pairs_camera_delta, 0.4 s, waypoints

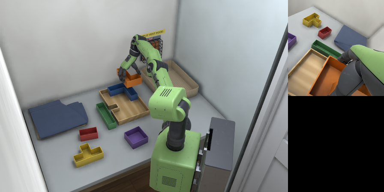R -79 -112 1803, 16 77 61, -87 40 -28, 96, tips 15 -13 123, 21 102 126, 4 98 126, -13 98 122. Base. Camera 1305, 2 -76 -65

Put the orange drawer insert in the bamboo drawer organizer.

position x=-1 y=+29 z=+25 rotation rx=-0.1 ry=+0.0 rz=+0.0 grip=-13 thumb thumb_x=+1 thumb_y=+52 thumb_z=+2 index index_x=-1 index_y=-18 index_z=+3 middle middle_x=+1 middle_y=-14 middle_z=-1 ring ring_x=+1 ring_y=-6 ring_z=+0 | base forward=+0 left=+0 turn_left=+0.0
